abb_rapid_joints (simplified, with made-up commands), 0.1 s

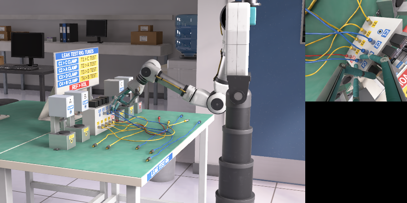R joints 6 4 2 111 -1 -77 7, 609 -333 95, 65 -9 -76, 75 -11 65, 49, tips 0 53 154, 17 10 199, -17 10 199. Torso joints 467. Base. Camera -22 1854 562, 20 -96 -18, -98 -20 0
MoveAbsJ [6.1,4.3,2.2,111.1,-0.6,-76.5,6.9], v10, fine, tool0;
g_MoveTo 48.8;
Set_thumb [0.0,53.1,154.2];
Set_index [16.8,9.9,199.4];
Set_middle [-17.2,9.8,199.3];
Set_torso [466.7];
Set_base [0.0,0.0,0.0];

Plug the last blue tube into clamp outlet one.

MoveAbsJ [5.3,4.0,2.0,113.7,-1.1,-78.2,7.0], v150, fine, tool0;
g_MoveTo 48.9;
Set_thumb [0.0,53.1,154.1];
Set_index [16.9,9.4,199.7];
Set_middle [-17.0,9.8,199.2];
